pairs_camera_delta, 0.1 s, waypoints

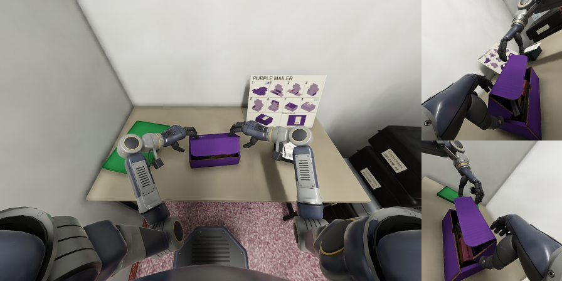R 124 -4 626, -40 35 85, -75 -66 -8, 68, tips 15 6 124, 22 90 126, 4 88 125, -13 87 122, -27 88 109. L -97 11 623, 37 31 88, -68 73 3, 68, tips 15 -5 124, 24 -89 125, 6 -88 125, -10 -40 66, -21 -39 59. Base. Head 0 52. Camera 1459, 0 -61 -79

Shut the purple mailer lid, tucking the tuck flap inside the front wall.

R: position x=-13 y=-5 z=-31 rotation rx=-2.8 ry=+4.1 rz=+2.3 grip=-12 thumb thumb_x=+0 thumb_y=+10 thumb_z=+0 index index_x=-1 index_y=-5 index_z=+0 middle middle_x=+0 middle_y=-2 middle_z=+0 ring ring_x=+0 ring_y=+1 ring_z=+0 little little_x=-1 little_y=+1 little_z=+0 | L: position x=+1 y=+1 z=-2 rotation rx=+0.0 ry=-0.6 rz=-0.7 grip=-1 thumb thumb_x=+0 thumb_y=+0 thumb_z=+0 index index_x=+0 index_y=+2 index_z=+0 middle middle_x=+0 middle_y=+0 middle_z=+0 ring ring_x=+0 ring_y=+0 ring_z=+0 little little_x=+0 little_y=+0 little_z=-1 | base forward=+1 left=+0 turn_left=+0.0 | head pan=+0.9 tilt=-0.5
